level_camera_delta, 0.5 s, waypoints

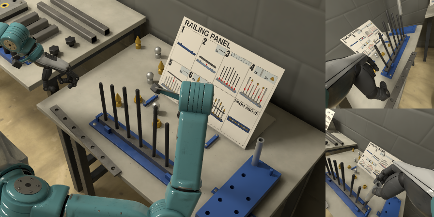R 53 784 735, -29 94 17, 52 0 85, 11, tips 16 32 124, 25 57 126, 6 60 125. L -333 946 982, 6 97 -25, -98 0 -21, 23, tips 17 -20 107, 16 -74 108, 6 -43 74. Base. Camera 1117, 0 73 69, 100 0 0

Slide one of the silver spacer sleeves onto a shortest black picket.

R500630502498499492489t502516495i498492497m500492496 L499500500500500500499t500501500i500500501m500500500 B500500500
